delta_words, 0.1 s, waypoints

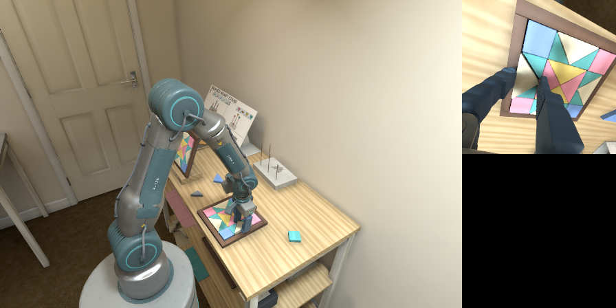R 18 803 737, -8 99 14, -53 -17 83, 41. Base. Camera 840, -1 55 84, 100 1 0

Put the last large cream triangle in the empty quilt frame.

R left 1 down 1 away 1 tipnear 1 close 5 B500499500
